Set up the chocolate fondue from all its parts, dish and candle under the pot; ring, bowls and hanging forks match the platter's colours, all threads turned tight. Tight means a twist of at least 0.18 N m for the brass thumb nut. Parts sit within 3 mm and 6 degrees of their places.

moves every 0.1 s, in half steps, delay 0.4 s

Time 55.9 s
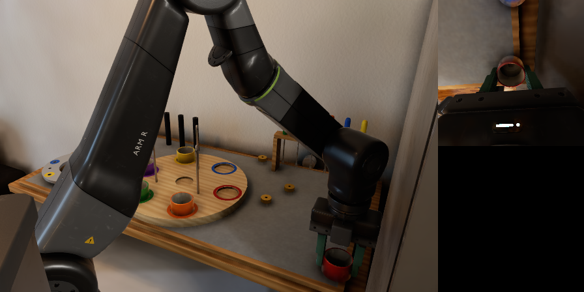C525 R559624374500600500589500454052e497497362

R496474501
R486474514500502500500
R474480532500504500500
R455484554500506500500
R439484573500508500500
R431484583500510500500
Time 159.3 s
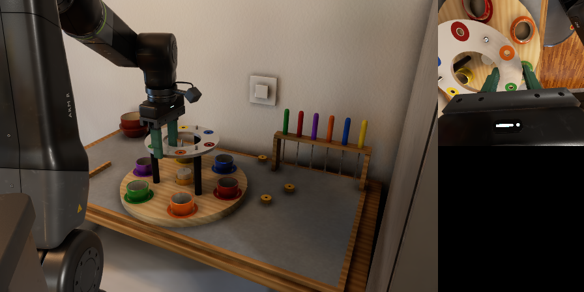C525 R472593435499600500454499411055e448484361

hold
R501484497500498500500
R506468498500494500500
R523464498502480499500
R544468498500460500500
R570476498500440500500
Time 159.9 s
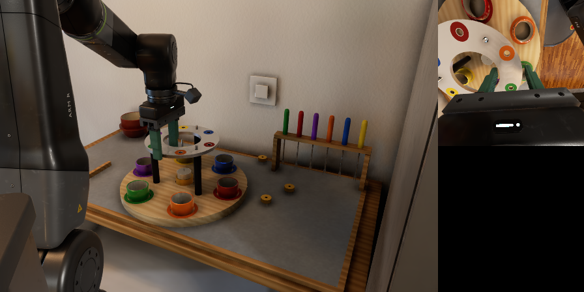C525 R472592435499600500455499411055e448484360

R587486498500426500500
R593492496499420498500
R595498495499416498500
R595510495500416500500
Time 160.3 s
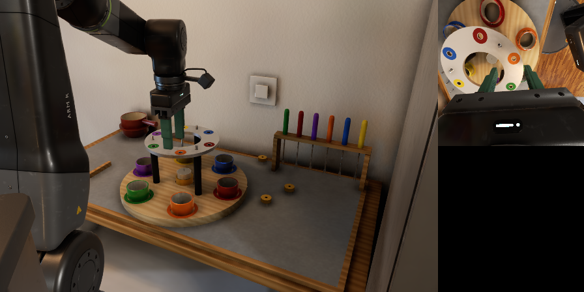C525 R480585435499600500476500403055e449483358

R593524496500418500500
R587544496501422497500
R580560496501428497500
R570574498499436498500
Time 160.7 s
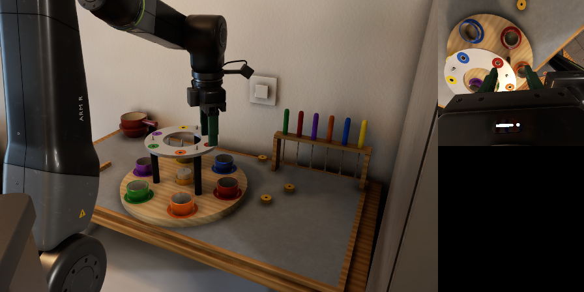C525 R503585434499600500544500410055e457485365

R561582497500442500500
R552584497500450500500
R544578498501458497500
R529560497501472497500
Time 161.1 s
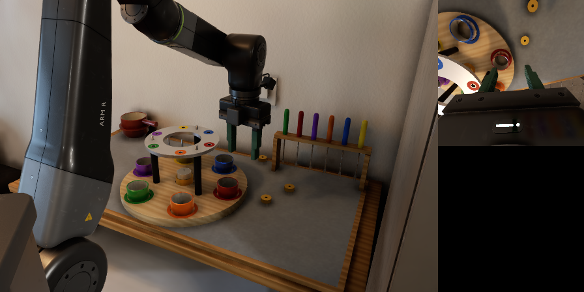C525 R522598433500600500585500447055e468491376

R516538498500484500500
R507516497500492500500
hold
hold
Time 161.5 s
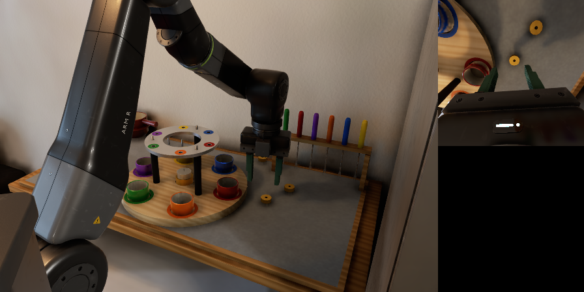C525 R532614433500600500597500474055e477496383

R497498499
hold
hold
R497506499500500500485
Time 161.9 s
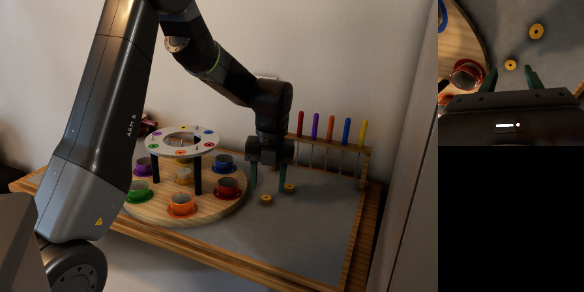C525 R533617433500600500598500479055e480499386

R497516499
R497528499
R497534499
R497530499
R499520498
R499508498
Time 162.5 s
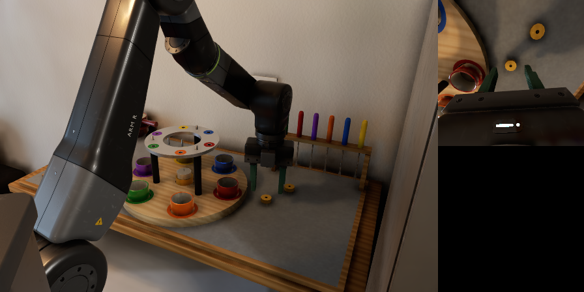C525 R533620433500600500598500479055e481500388

hold
hold
hold
R497498499502500499481
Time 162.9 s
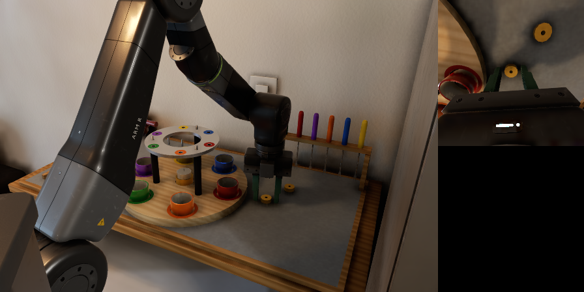C525 R533626433499600500598500479040e483502390

hold
R499498498
hold
hold
hold
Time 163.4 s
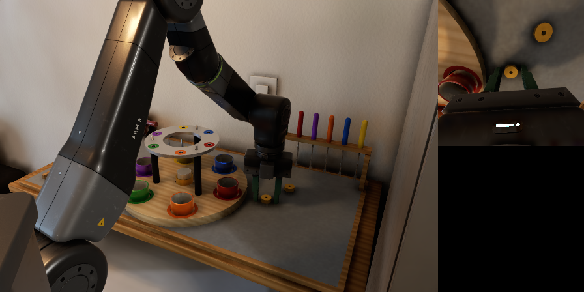C525 R533626433500600500598500479040e483502390

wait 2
R496486500500496500500
R491468499500486500500
R480444499499466498500
R470426499500446500500
R461418498500432500500
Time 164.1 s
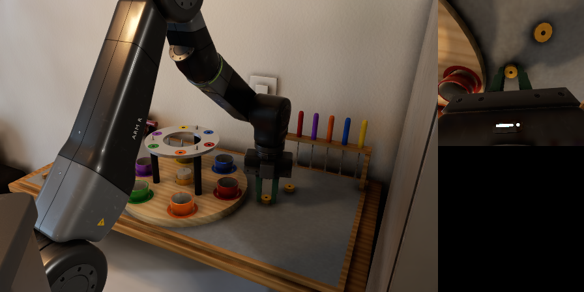C525 R533626433500600500598500479025e483502390

R457420500500424500500
R455428500498420501500
R455436500498420501500
R455444500500420500500
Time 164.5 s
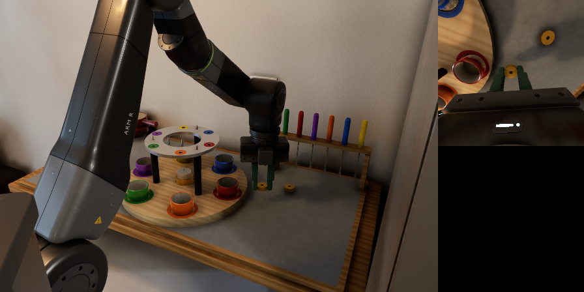C525 R528612433500600500599500511025e474495382

R453452501500420500500
R455458500500420500500
R455464500500420500500
R455468500500418500500
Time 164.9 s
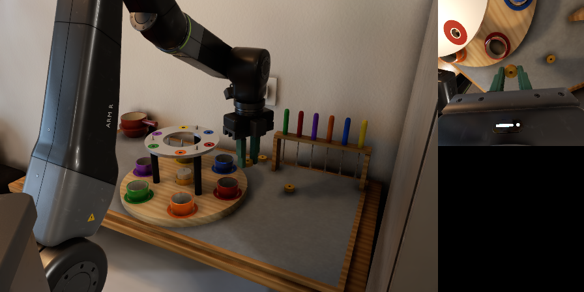C525 R520599434500600500580500560025e467490375

R455472500500418500500
R455474500500420500500
R455476500500420500500
R453478501500420500500
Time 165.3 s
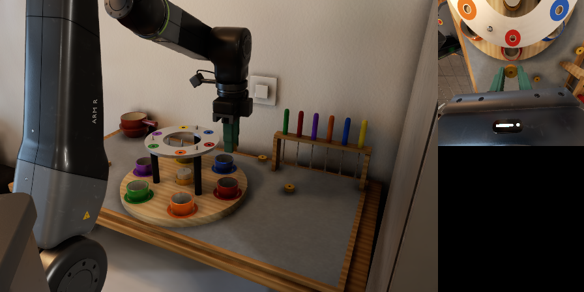C525 R510589434500600500530500596025e460487369

R456480502500420500500
R461490500498430501500
R470502499498444501500
R481516501500464500500
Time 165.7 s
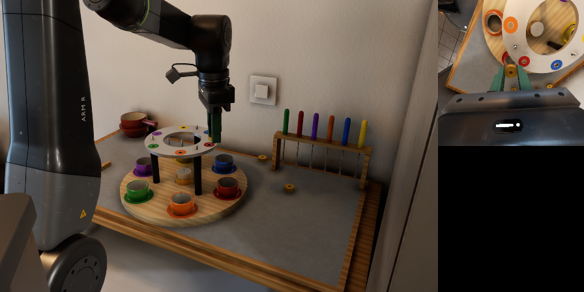C525 R500583435501600500468500595025e455485363

R489524500503484501500
R495516498501494502500
R499504498
hold
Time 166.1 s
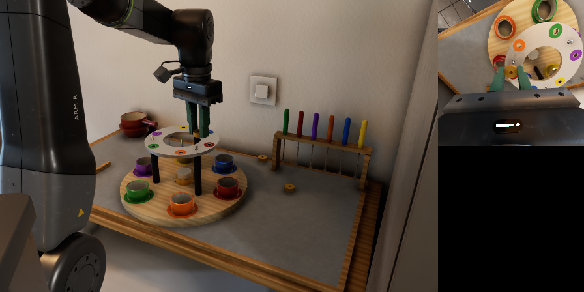C525 R491582435501600500422501562025e452484361

hold
R497504499
R499508498
R500510500
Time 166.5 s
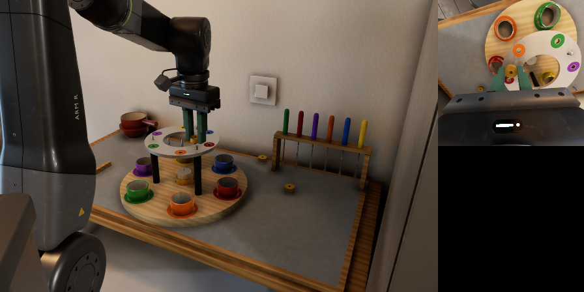C525 R490585435500600500419500558025e452484362

R500510500
R499508498
R499506498
R497504499
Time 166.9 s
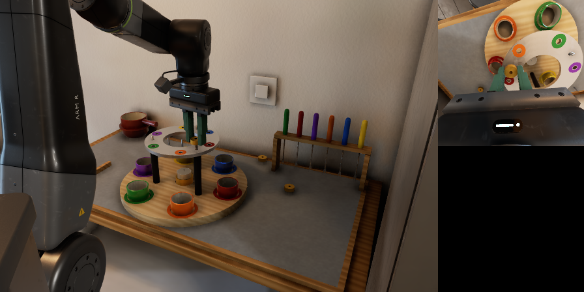C525 R490586435500600500419500559025e453484362

hold
R497498499
hold
R497498499500508500500
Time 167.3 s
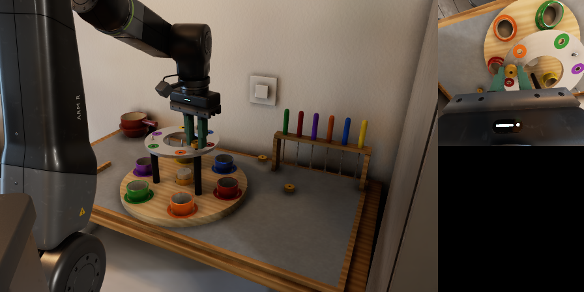C525 R490589435500600500419500559025e453485364

R497498499502548499500
R497498499502592499500
R497498499500610500500
R497498499500614500500
R497498499502614499500
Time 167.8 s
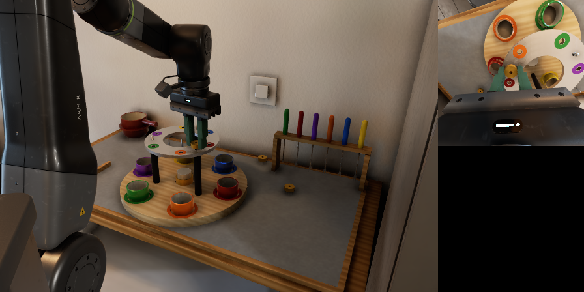C525 R490589435500600500424500565025e453484363

R497498499502614499500
R498498501501614502500
R498498501503614501500
R498498501502614499500
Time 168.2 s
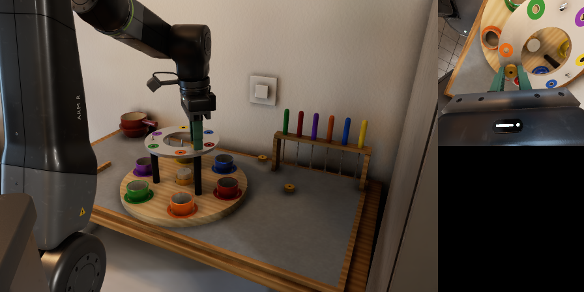C525 R491589435501600500496500600025e453484363

R498498501502614499500
R498498501502614499500
R498498501502614499500
R498498501502614499500
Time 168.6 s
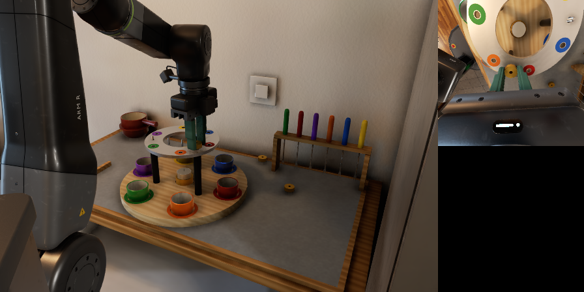C525 R490589435500600500574500567025e453484363

R498498501502614499500
R498498501502614499500
R498498501502614499500
R498498501502614499500
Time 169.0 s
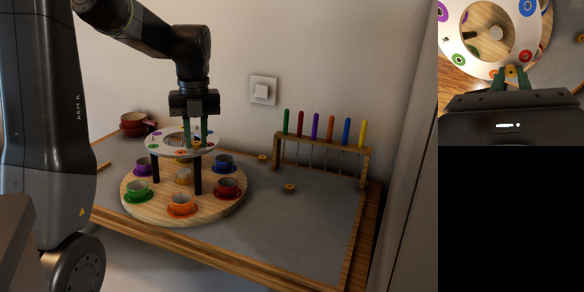C525 R490589435501600500600499497025e453484363

R498498501503612501500
R500498500503612501500
R500498500502614499500
R500498500502614499500
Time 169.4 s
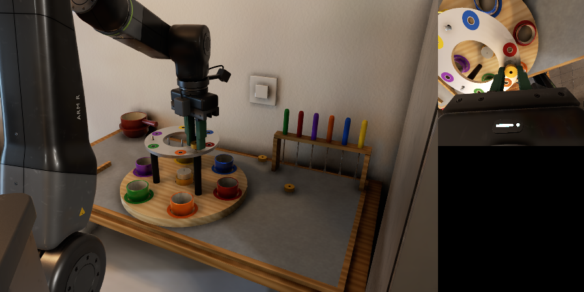C525 R490589435501600500562499421025e453484363

R500498500502614499500
R500498500502614499500
R500498500502612499500
R500498500502612499500
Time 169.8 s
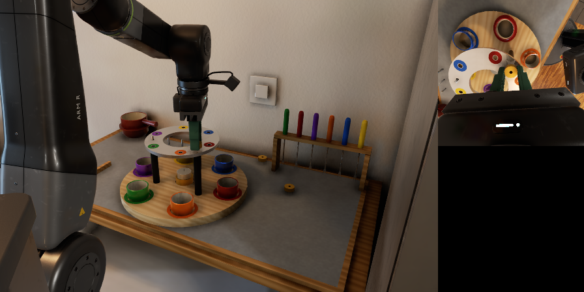C525 R490589435500600500480500402025e453485364

R499498498502606499500
R499498498502566499500
hold
hold
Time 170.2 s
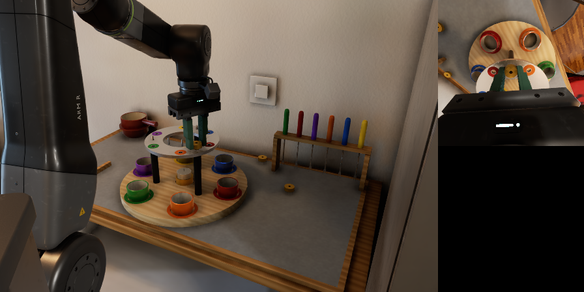C525 R490589435500600500412500452025e453485364

hold
R497498499500500500510
R497498499500500500509
hold
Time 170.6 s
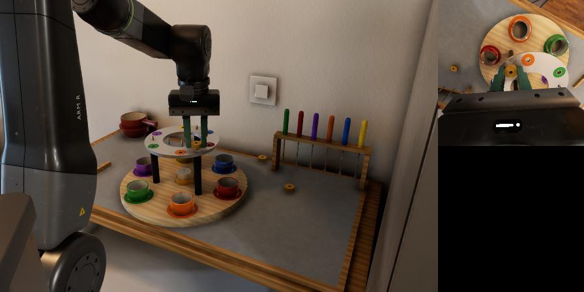C525 R490589435500600500400500501025e453484363

hold
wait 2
R499498498499476498500
R499498498499430498500
R499500498500400500500
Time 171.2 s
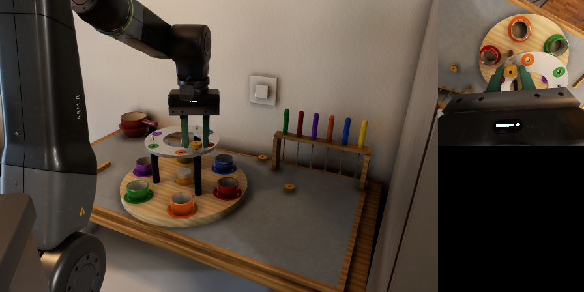C525 R490589435500600500400500501034e453484363

R499500498500392500500
R499500498500390500500
R499498498500390500500
R499498498500390500500
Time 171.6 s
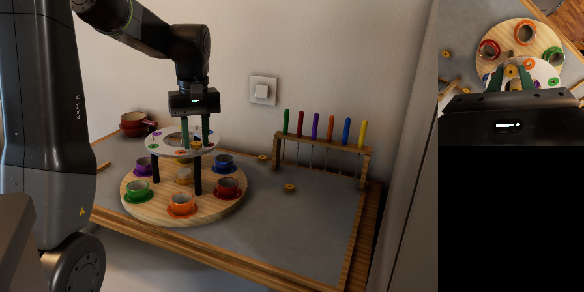C525 R490589435501600500410501457034e453484363

R500498500499390498500
R500500500497390499500
R497500499498390501500
R497500499500392500500
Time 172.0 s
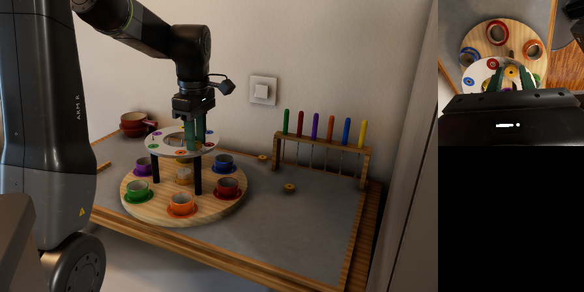C525 R490589435500600501473501404034e453484363

R499498498500392500500
R499498498500390500500
R499498498499390498500
R499500498499390498500
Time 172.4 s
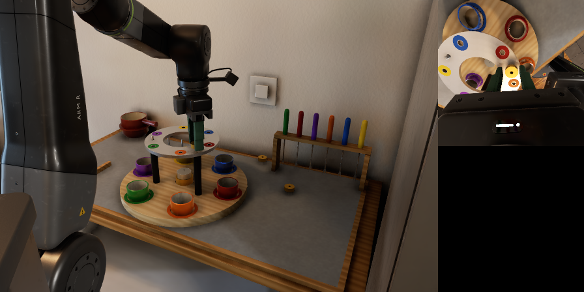C525 R490589435500600500553500415034e453484363

R497500499500390500500
R499498498498390501500
R499498498499390498500
R499500498500390500500
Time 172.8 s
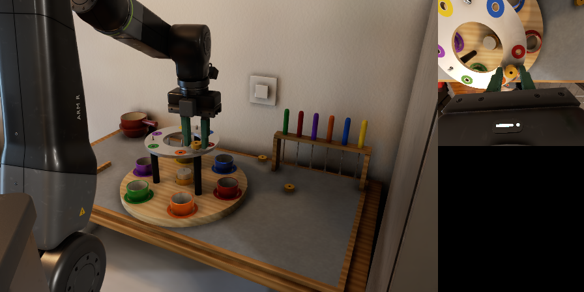C525 R490589435501600501596499474034e453484363

R497500499500390500500
R499498498499390498500
R499498498499390498500
R497498499500392500500
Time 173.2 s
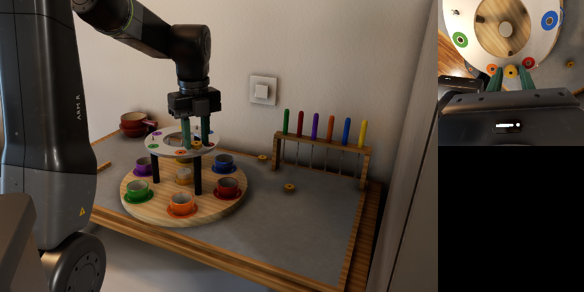C525 R490589435500600500577500564034e453484363

R499500498500392500500
R499500498500390500500
R499498498500390500500
R500498500499416498500
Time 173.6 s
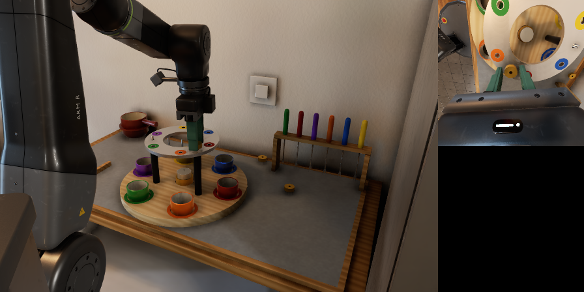C525 R490589435500600500504500600034e453484363

R499500498499460498500
R497500499500490500500
hold
hold
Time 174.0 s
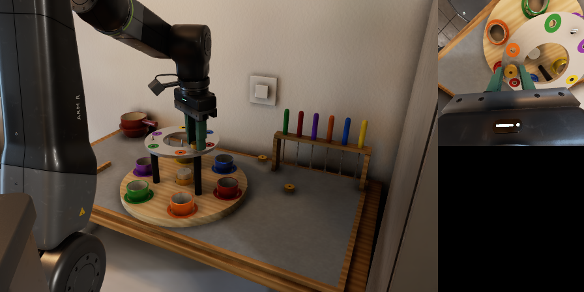C525 R490589435501600500434500575034e453484363

R499498498500500500482
hold
hold
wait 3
R497500499500526500500
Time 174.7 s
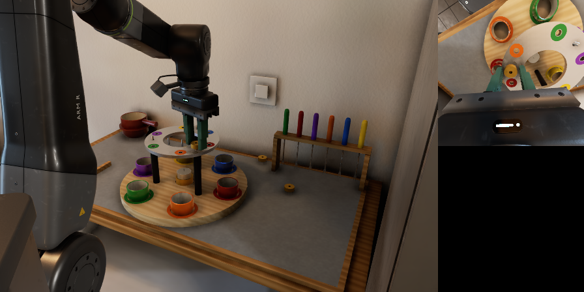C525 R490589435500600500430500571034e453484363

R497500499500570500500
R497500499500600500500
R497500499502608499500
R497500499502610499500
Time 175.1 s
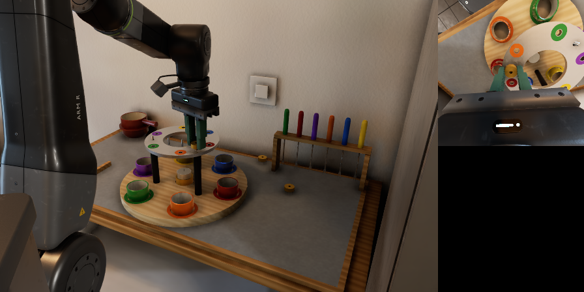C525 R490589435501600500430500571024e453484363

R498500501503610501500
R498500501503610501500
R498500501502610499500
R498500501502610499500
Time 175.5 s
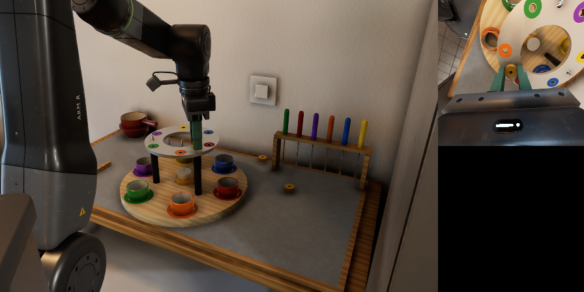C525 R490589435501600500490500599024e453484363

R498500501502610499500
R498500501502610499500
R498500501502610499500
R498500501502610499500
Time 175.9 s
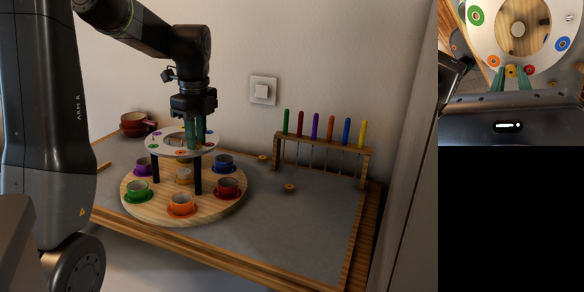C525 R490589435500600500575500566024e453485364

R498500501502610499500
R498500501502610499500
R498500501502610499500
R498500501502610499500
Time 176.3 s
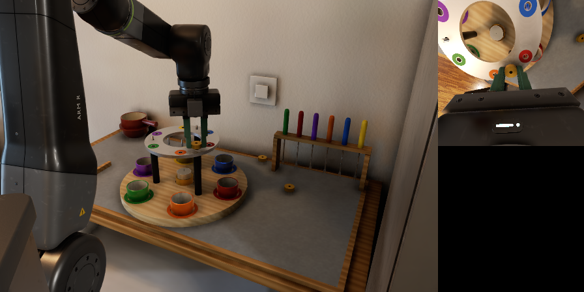C525 R490589435500600500599500488024e453485364

R498500501502610499500
R500500500502610499500
R500500500502610499500
R500500500501610497500
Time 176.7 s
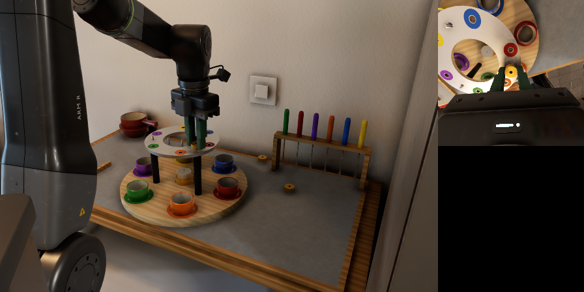C525 R490589435500600500556500417024e453485364

R500500500501610497500
R500500500502610499500
R500500500502610499500
R500500500502610499500
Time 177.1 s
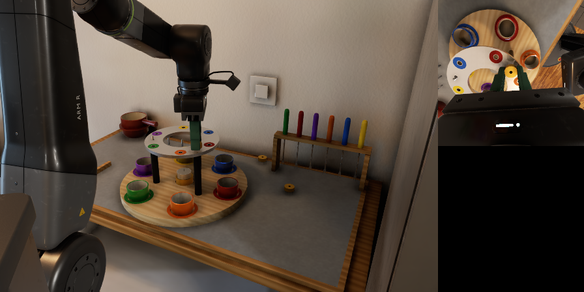C525 R490589435500600500486500401024e453485364

R498500501502610499500
R497500499502584499500
R497500499502540499500
hold
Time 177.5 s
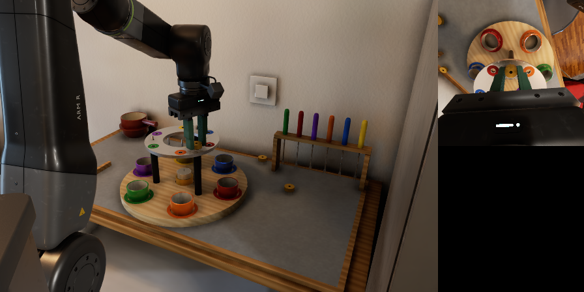C525 R490589435500600500417500445024e453485364

hold
R499500498499500498510
R499500498499500498509
hold
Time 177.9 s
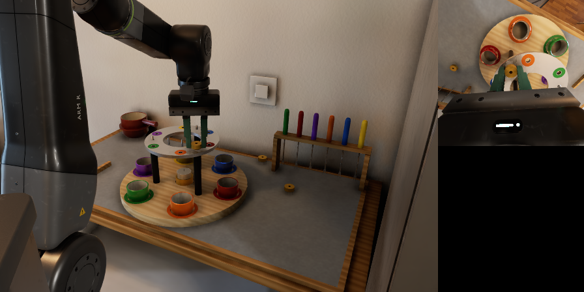C525 R490589435500600500400500501024e453485363

hold
R498498501502492499500
R498498501500452500500
R499498498500410500500
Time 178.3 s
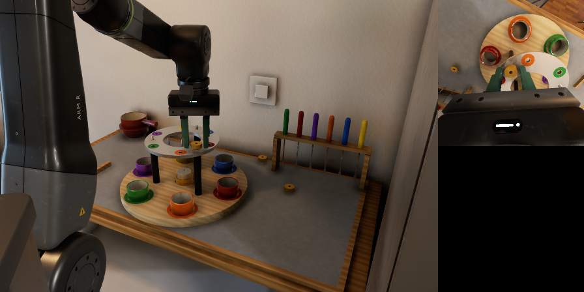C525 R490589435500600500400500502034e453485364

R499500498500394500500
R499500498500392500500
R499498498500390500500
R499498498500390500500
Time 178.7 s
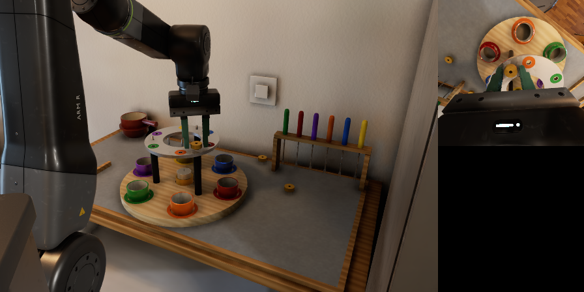C525 R490589435501600500403501476033e453485364

R499498498499390498500
R497500499499390498500
R497500499498390501500
R500500500498390501500
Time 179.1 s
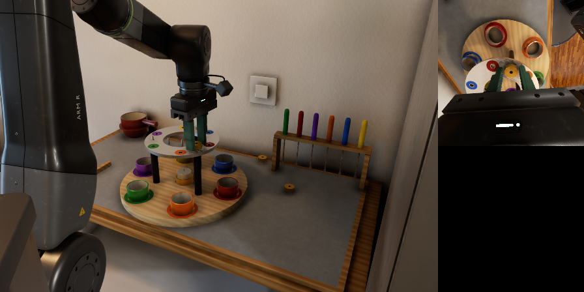C525 R490589435500600501462501407033e453484363

R500498500500390500500
R499498498500390500500
R499498496499390498500
R499500498499392498500
